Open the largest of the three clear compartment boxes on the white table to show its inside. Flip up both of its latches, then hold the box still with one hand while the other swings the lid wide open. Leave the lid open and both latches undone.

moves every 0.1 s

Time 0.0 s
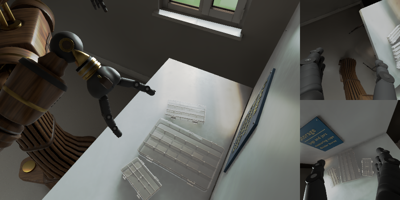C548 R487615339567568470435533431126t500425645i523574647m500574647r477574647e397615302 L427641558533594491544476414126t500576645i523426647m500426647r477426647e327602586

hold
Ri500503499r500503499
Ri500511495r500511495
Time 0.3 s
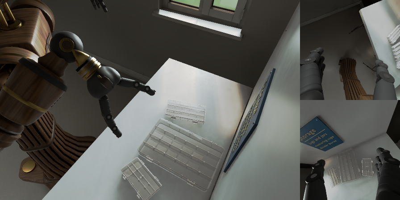C548 R487615339567568470435533431126t500425645i523575646m500574647r477575646e397615302 L427641558533594491544476414126t500576645i523426647m500426647r477426647e327603586

Ri500517491r500517491
Ri500519489r500519489
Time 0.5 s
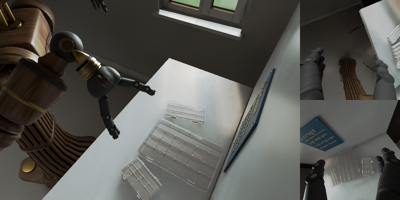C548 R487615339567568470435533431126t500425645i523586641m500574647r477586641e397615302 L427641558533594491544476414126t500576645i523426647m500426647r477426647e327603586

Ri500516489r500516489
Ri500512491r500512491
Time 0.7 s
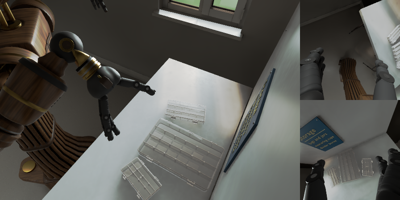C548 R487615339567568470435533431126t500424645i523596634m500574647r477596634e397615302 L427641558533594491544476414126t500576645i523426647m500426647r477426647e327603586

Ri500508493r500508493
Ri500505496r500505496
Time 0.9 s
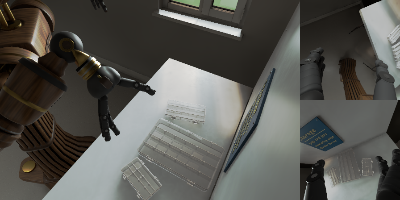C548 R487615339567568470435533431126t500424645i523601630m500574647r477601630e397615302 L427641558533594491544476414126t500576645i523426647m500426647r477426647e327602586

hold
hold
R500501501501499501500
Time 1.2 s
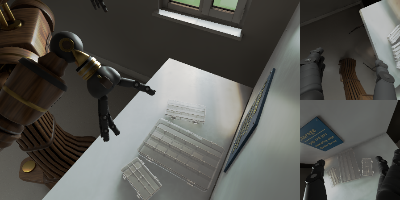C548 R487615339567568470435533431126t500424645i523603629m500574647r477603629e397615302 L427641558533594491544476414126t500576645i523426647m500426647r477426647e327602586

R501504503502499501500
R502506505503498502500
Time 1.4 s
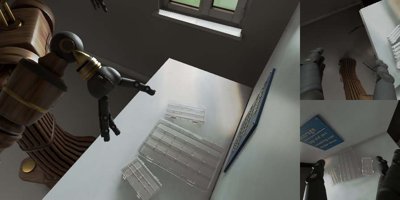C548 R487615340566569472436534431126t500424645i523603629m500574647r477603629e397616302 L427641558533594491544476414126t500576645i523426647m500426647r477426647e327602586

R503508507504497503500
R503510509505496504500
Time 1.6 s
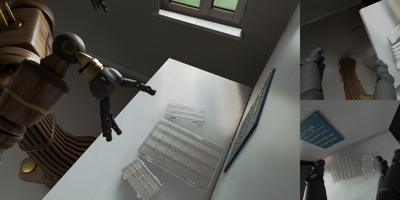C548 R488617342566571475436535431126t500424645i523603629m500574647r477603629e397616302 L427641558532594491544476414126t500576645i523426647m500426647r477426647e327602586

R502513512507496505500
R503515514509495506500
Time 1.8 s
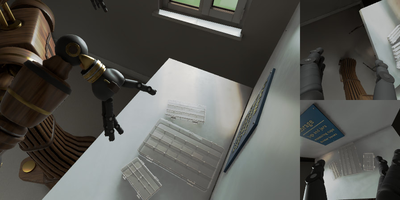C548 R489620344563575481437536431126t500424645i523603629m500574647r477603629e398616302 L427641558533594491544476414126t500576645i523426647m500426647r477426647e327602586

R503516516510494506500
R503517518511494507500e507510501
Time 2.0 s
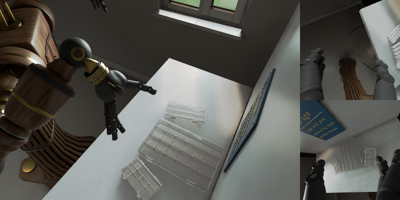C548 R489624348561579490439538431126t500424645i523603629m500574647r477603629e400620302 L427641558533594491544476414126t500576645i523426647m500426647r477426647e327602586

R503518520512494507500e503503501
R501518522514493508500e506507501
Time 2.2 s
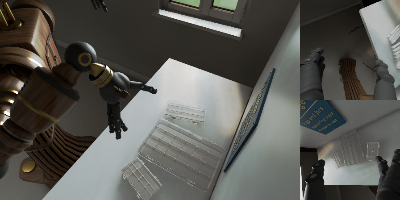C548 R490628353556583500440541432126t500424645i523603629m500574647r477603629e401620302 L427641558532594491544476414126t500576645i523426647m500426647r477426647e327602586

R500517525516492509500e508511501
R500516526517493509500e508511501
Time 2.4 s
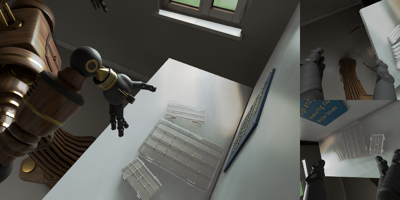C548 R490632358550585513441545433126t500424645i523603629m500574647r477603629e402622302 L427641558533594491544476414126t500576645i523426647m500426647r477426647e327602586

R500515528518493509500e508512502
R499513529520493510500e507514502
